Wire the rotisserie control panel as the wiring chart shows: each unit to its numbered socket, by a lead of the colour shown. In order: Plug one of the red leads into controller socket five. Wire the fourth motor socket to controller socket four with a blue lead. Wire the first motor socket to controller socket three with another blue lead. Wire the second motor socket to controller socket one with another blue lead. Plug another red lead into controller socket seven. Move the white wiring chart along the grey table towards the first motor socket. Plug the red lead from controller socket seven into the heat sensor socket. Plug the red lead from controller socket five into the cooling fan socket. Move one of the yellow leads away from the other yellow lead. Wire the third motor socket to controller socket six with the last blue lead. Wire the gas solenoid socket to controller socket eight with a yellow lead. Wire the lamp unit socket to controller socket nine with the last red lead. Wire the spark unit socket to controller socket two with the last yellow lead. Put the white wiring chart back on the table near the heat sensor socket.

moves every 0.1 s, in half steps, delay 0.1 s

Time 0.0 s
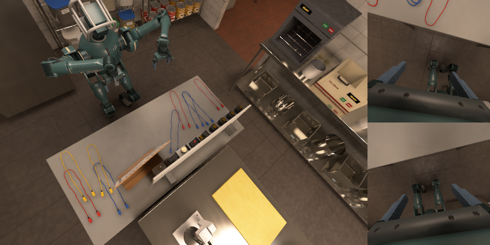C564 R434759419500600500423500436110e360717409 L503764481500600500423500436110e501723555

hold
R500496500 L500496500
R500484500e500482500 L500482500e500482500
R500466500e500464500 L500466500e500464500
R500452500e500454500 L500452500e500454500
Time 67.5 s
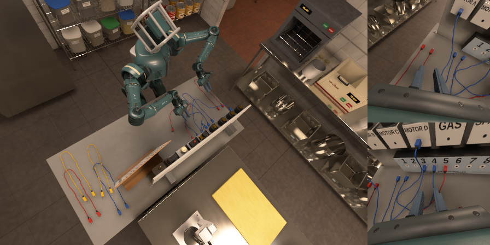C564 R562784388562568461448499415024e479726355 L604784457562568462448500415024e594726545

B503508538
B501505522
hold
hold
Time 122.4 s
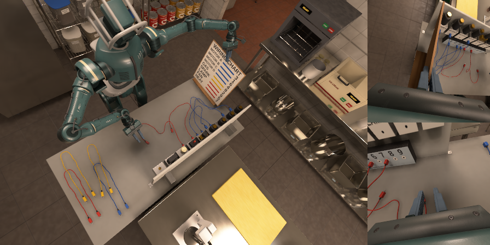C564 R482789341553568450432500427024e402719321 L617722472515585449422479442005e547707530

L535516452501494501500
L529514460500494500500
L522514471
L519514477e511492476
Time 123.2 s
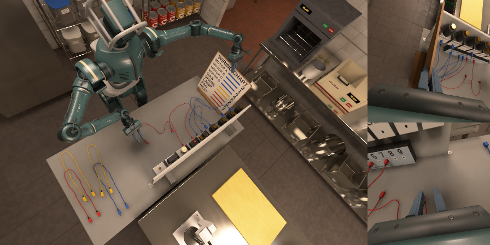C564 R481789341553569450432500426024e402719321 L629730458518584450425479438005e554704518

hold
L500502500500500500525
hold
hold
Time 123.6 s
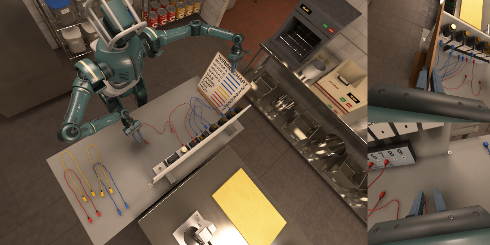C564 R481789341553568450432500427024e402719321 L629730458518584449425479438014e554704519

hold
hold
hold
R500496500 L500496500
R503474497 L504472504
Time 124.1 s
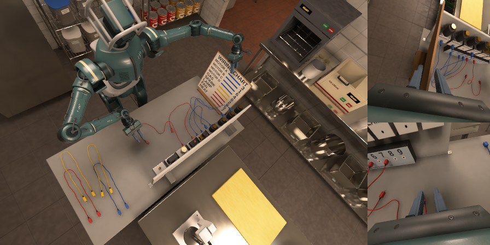C564 R481789341553568450432500427024e402719321 L629730458518584450425479438030e554704518

R507446493 L508444506
R510424491 L507424505
R512412489e484448504 L500422500501500499494
R512408489e484446504 L474442478500498497500
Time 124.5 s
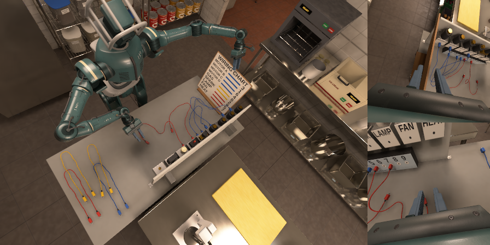C564 R483779340553569451432500426024e400715321 L630720459518584449425479438030e555701515

R512406489e484448506 L444468454499498496500
R512408489e481454506 L425488442499498493500
R512410489e486456508 L419492436499498493500
R510426491 L418496437497496494500
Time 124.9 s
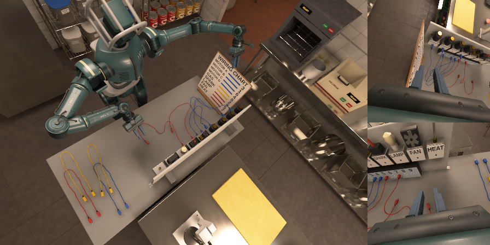C564 R485759337553569451432500426024e396704323 L620711451521584450425481437024e554700518

R507442493 L418498437497496494500
R504468496 L419498436497498494500
L418498434499498496500e499490499
L418498434499498496500
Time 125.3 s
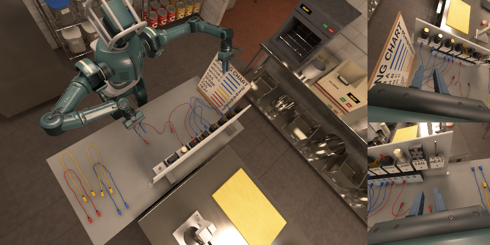C564 R487747336553569451432500427024e394698324 L602711438527582449426484435024e552701522

L418498437499498493500
R500500500 L418500437497498494500
L419502436497498494500
L421512437499498493500
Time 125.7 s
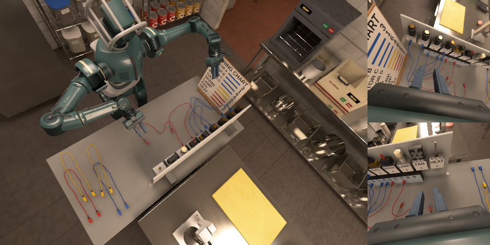C564 R487747336553569450432500427024e394698324 L585711424532580450426487433024e553698519

L423526440499498493500e510476464
L430544445498496491500
L440560452496494487500
L451578461496494487500
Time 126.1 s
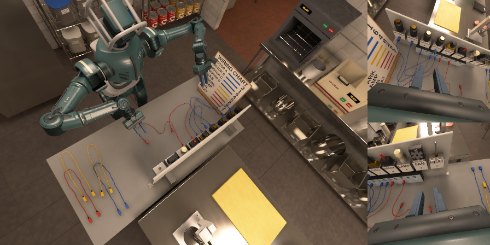C564 R487747336553569450432500427024e394698324 L569716412538578450428491432024e555694511

L462588470496494487500
L469592475496494487500
L471592478498496489500e516514455
L477578481498496489500
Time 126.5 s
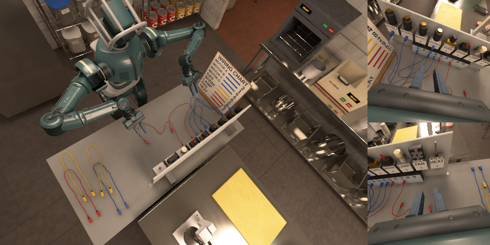C564 R487747336553569450432500427024e394698324 L560734405548572450431497428024e559697503

L482560487498496491500
L489534494499498496500
hold
L500500500
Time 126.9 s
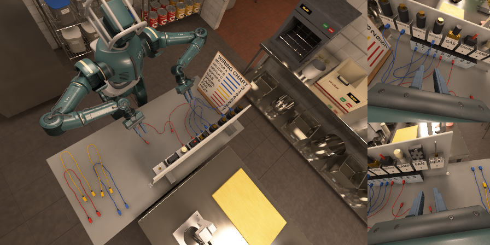C564 R487747336553569450432500427024e394698324 L556747402554568451432500426024e561700495

hold
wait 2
R499500499
hold
hold
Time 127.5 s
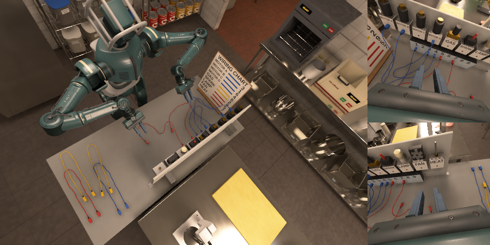C564 R487747336553569450432500427024e394698324 L556747402554568451432500427024e561700495

hold
R500502500 L501504501
R500512500e499510501 L500512500e499510501
R500526500e499524501 L500526500e500524500
R500538500e500538500 L500538500e500538500
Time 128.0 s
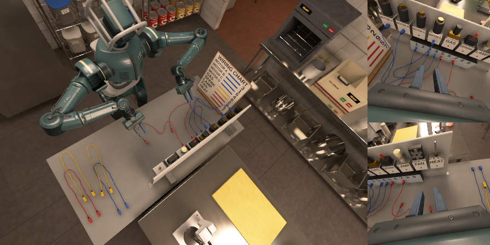C564 R487748336553569450432500427024e394699324 L556748402554568451432500427024e561700495

R501546499e501544499 L500546500e501544499
R500554500e501548499 L500556500e501548499
R500552500e500548500 L500552500e501548499
R500546500e500546500 L500544500e500546500
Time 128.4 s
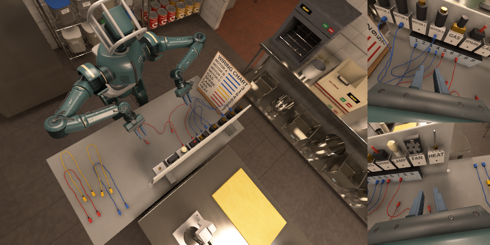C564 R487757336553569450432500427024e394708324 L556758402554568451432500427024e561710495

R500542500e500544500 L500540500e500544500
R500540500e500542500 L500540500e500542500
R500540500e499542501 L500542500e500542500
R500544500e499544501 L500544500e500544500
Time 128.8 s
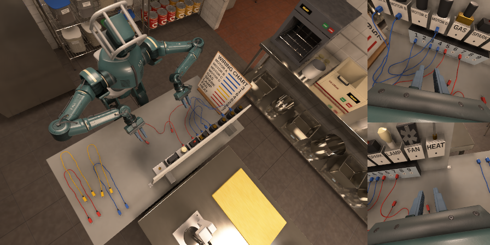C564 R487767336553569450432500427024e394718324 L556768402554568451432500427024e561719495

R500546500e500546500 L500544500e500544500
R500546500e500544500 L500544500e500544500
R500542500e500544500 L500544500e500544500
R500540500e499542501 L500542500e500544500
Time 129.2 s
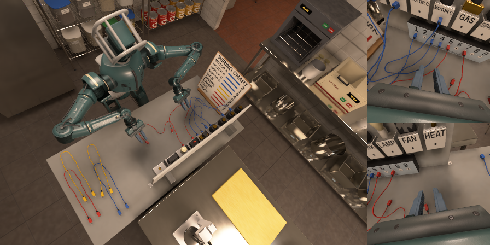C564 R487777336553569450432500427024e394727324 L556777402554568451432500427024e561729495

R500536500e499540501 L500536500e499540501
R500524500e499532501 L500524500e499530501
R500510500
L500502500
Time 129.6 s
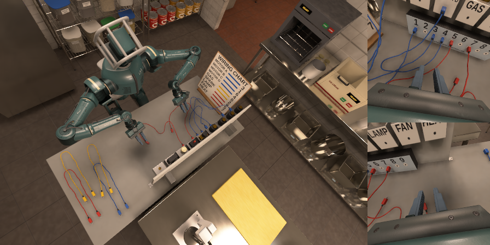C564 R487784336553569450432500427024e394735324 L556785402554568451432500427024e561737495

hold
hold
hold
R498524515500494500500
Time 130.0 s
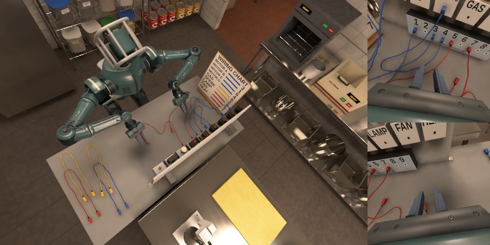C564 R487784336553569450432500427024e394736324 L556785402554568451432500427024e561737495

R499550531500486500500
R507570537499482499500
R515576537499480499500e527534491
R514572536500482500500e527528491
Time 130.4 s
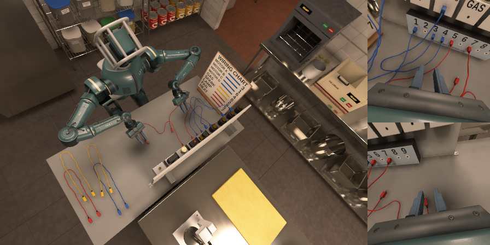C564 R487793341557568455438500421024e396740323 L556785402554568451432500427024e561737495

R507554529501486499500e519526497
R502530517501492499500e510514499
Re503502500
hold
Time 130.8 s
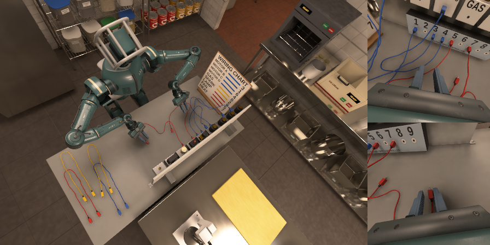C564 R489805347562568461447500415024e400745322 L556785402554568451432500427024e561737495

R500500500
R500504500
R504518496
R507532493
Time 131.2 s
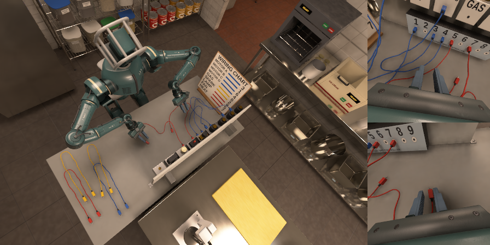C564 R489805347562568461447500415024e401746322 L556785402554568451432500427024e561737495

R507534493500502503500
R504530496
R503526497500500500500
R501524499
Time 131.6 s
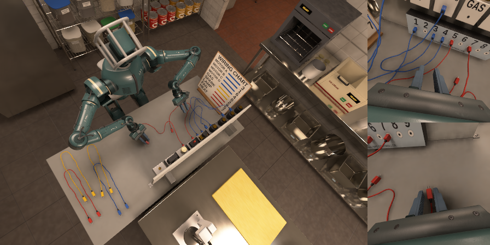C564 R490811346561569460446500416024e403748321 L556785402554568451432500427024e561737495

R501516499
hold
hold
R500500500500500500476
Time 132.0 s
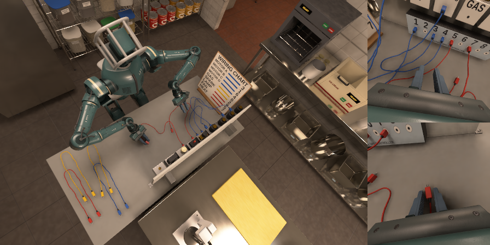C564 R491815345562568461446500416024e403751321 L556785402554568451432500427024e561737495

hold
hold
hold
hold
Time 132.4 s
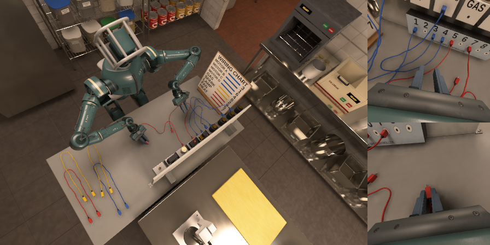C564 R491815345562568461446500416013e403751321 L556785402554568451432500427024e561737495

hold
R494474503
R490446504
R496428490500504500500e480458505
R508426468500510500500e486452505
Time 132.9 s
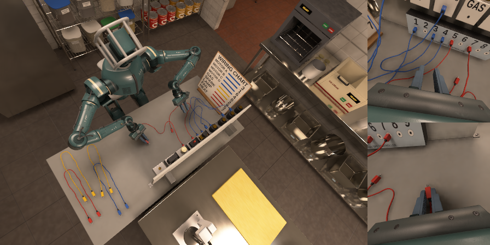C564 R489807346561568461446500416013e400746322 L556785402554568451432500427024e561737495

R522428441500516500500
R530432423500520500500
R536434415500522500500
R538434414500524500500
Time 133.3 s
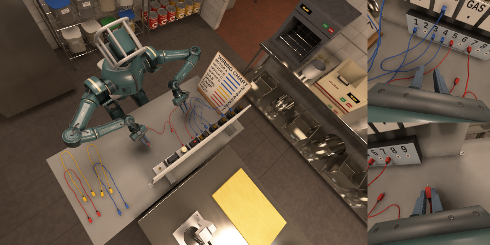C564 R493794335557569455438500422013e399739323 L556785402554568451432500427024e561737495

R536434415499524499500e524466505
R533436418499520499500
R526452425500516500500
R514470435500510500500
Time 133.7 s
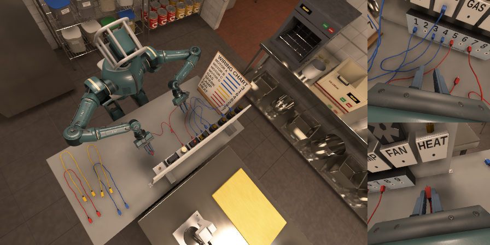C564 R501780317549568446426500433013e403733323 L556785402554568451432500427024e561737495

R506486462
hold
hold
R500502500
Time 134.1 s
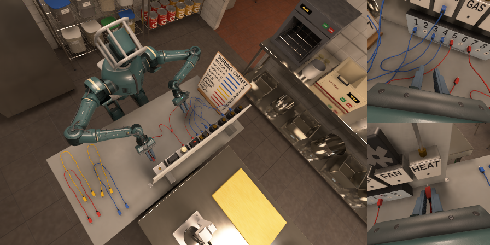C564 R503776308547568444423500436013e404732324 L556785402554568451432500427024e561737495

hold
hold
R503494489
R507490478
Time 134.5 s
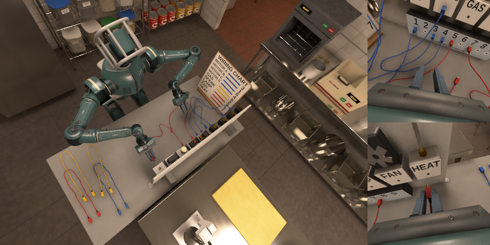C564 R503776307547568444423500436013e404732324 L556785402554568451432500427024e561737495

R510490475
R509492478
R511494482
R512498484
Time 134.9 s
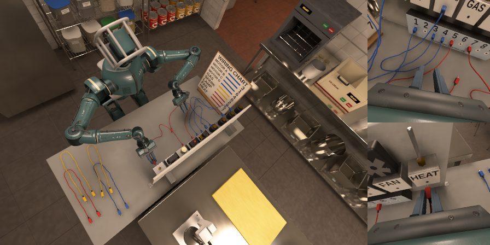C564 R505774303546568444423500436013e405732323 L556785402554568451432500427024e561737495

R513500482
R513500482
R518500478e514496501
R521500475e514496501
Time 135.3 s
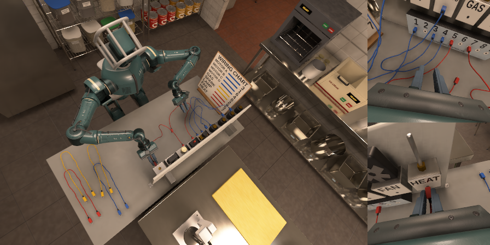C564 R507774300546569444423500436013e407732323 L556785402554568450432500427024e561737495

R515500481e511498500
hold
hold
R506500492
R500500500
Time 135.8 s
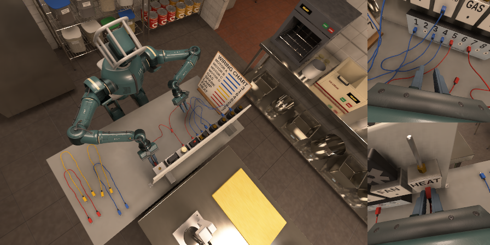C564 R507774300545570445423500436013e408732324 L555784402554568450432500427024e561737495

R499500501
R499500501
hold
hold
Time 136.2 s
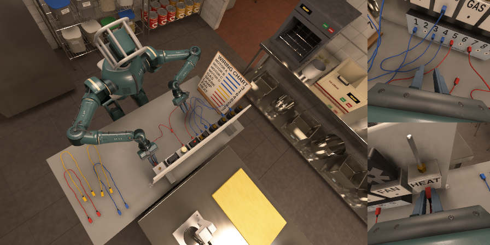C564 R507774300547568444423500436013e407732323 L556785402554568451432500427024e561737495

hold
R499500501500500500511
hold
hold
hold
